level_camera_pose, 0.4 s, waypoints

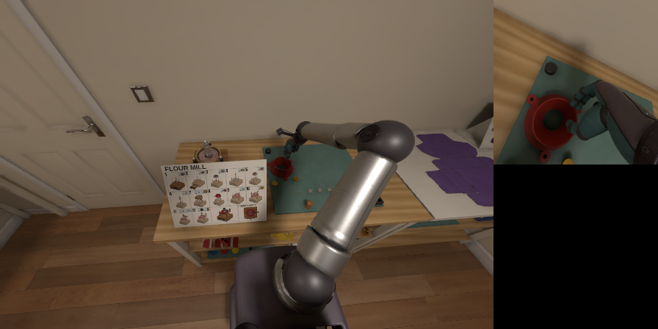R 222 662 629, -13 97 -22, 13 24 96, 27, tips 15 26 124, 23 68 125, 7 68 125, -10 40 66, -21 39 59. Base. Camera 759, 0 76 65, 100 0 0
R556666407487597478513524596027t500500500i500500500m500500500r500500500l500500500 B500500500

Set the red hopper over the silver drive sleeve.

R556667417476575438527567570027
